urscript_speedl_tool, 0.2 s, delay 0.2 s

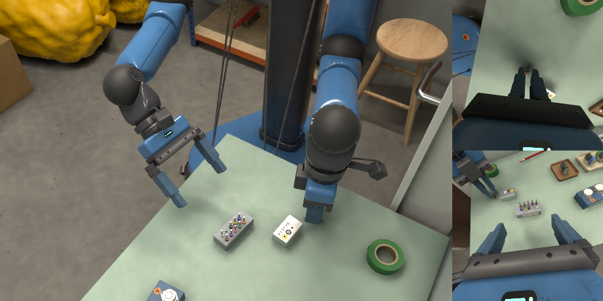R -61 660 480, 59 62 -53, -67 0 -74, 94. L 154 718 451, -1 100 -4, -26 -4 -97, 15. Camera 744, -1 76 65, 100 2 0

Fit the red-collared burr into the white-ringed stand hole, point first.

speedl(in_tool([0.000, 0.000, 0.000, 0.00, 0.00, 0.00]), a=5) # right
rq_move(0) # right
speedl(in_tool([0.000, 0.002, 0.024, 0.04, -0.01, -0.02]), a=5) # left
rq_move(214) # left
